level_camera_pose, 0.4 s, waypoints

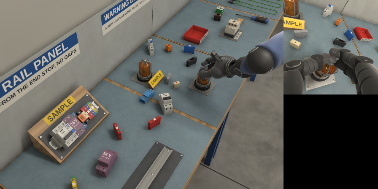R 286 787 969, -32 60 73, 71 -36 61, 4, tips 0 -13 174, 15 6 176, -15 21 178. Base. Camera 903, 0 70 71, 100 0 0
R572697492468560573571464561004t500500500i500500500m500500500 B500500500

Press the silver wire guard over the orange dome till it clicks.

R572692493468561573570464561009t500497500i500502500m500503500
